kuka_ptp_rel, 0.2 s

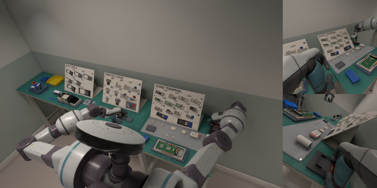R joints 93 16 -54 14 94 -84 -101, 908 -257 7, -1 2 -100, -2 100 2, 25, tips 24 26 133, 25 89 135, 9 54 85. L joints -3 73 19 124 85 -43 14, 555 364 175, 3 -40 -92, -96 25 -14, 6, tips 24 -39 133, 26 -77 135, 9 -54 93. Torso joints 474. Base. Camera -170 -356 1259, 63 44 -64, 47 -87 -13

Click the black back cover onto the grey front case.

R: PTP_REL {A1 -0.15, A2 0.21, A3 0.00, A4 0.55, A5 0.00, A6 0.03, A7 0.30}
R: GRIP(9.9)
R: SET_middle({middle_x 0.0, middle_y 0.0, middle_z -1.4})
L: PTP_REL {A1 -0.04, A2 -0.05, A3 0.07, A4 -0.01, A5 0.03, A6 -0.03, A7 -0.06}
L: GRIP(5.3)
